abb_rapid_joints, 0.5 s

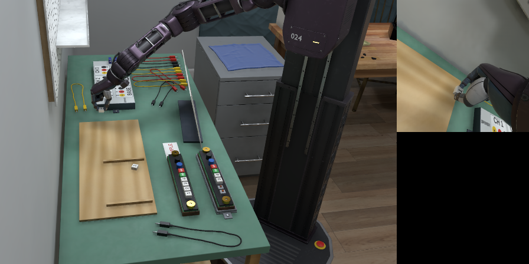R joints 1 65 -22 64 38 -37 61, 378 -602 85, 0 0 -100, 60 -80 0, 5, tips 13 26 104, 13 50 105, 6 37 53, -9 35 48, -18 35 43. Torso joints 770. Base. Camera 1384 378 896, -73 -42 -54, -54 84 7
MoveAbsJ [1.3,65.3,-21.9,64.3,37.7,-36.6,61.2], vmax, fine, tool0;
g_MoveTo 5.1;
Set_thumb [12.9,26.0,104.2];
Set_index [13.4,50.0,105.3];
Set_middle [5.6,37.4,53.1];
Set_ring [-8.5,35.3,47.6];
Set_little [-18.2,34.7,43.4];
Set_torso [769.9];
Set_base [0.0,0.0,0.0];

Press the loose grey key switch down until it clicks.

MoveAbsJ [2.1,64.2,-22.1,62.8,37.3,-35.9,60.5], vmax, fine, tool0;
g_MoveTo 0.0;
Set_thumb [17.1,56.6,89.2];
Set_index [19.1,21.2,89.5];
Set_middle [5.6,37.5,53.1];
Set_ring [-8.6,35.5,47.3];
Set_little [-17.7,34.0,44.0];
Set_torso [790.2];
Set_base [0.1,0.1,0.0];
